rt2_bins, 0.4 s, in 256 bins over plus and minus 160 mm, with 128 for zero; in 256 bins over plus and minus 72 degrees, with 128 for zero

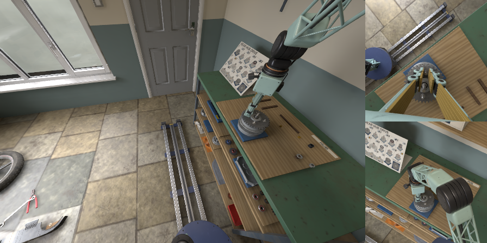R 619 442 146, 0 1 -100, 93 36 0, 17. Camera 25 272 646, 38 52 -77, 81 -59 0

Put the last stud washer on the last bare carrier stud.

0 128 128 128 127 127 128 214
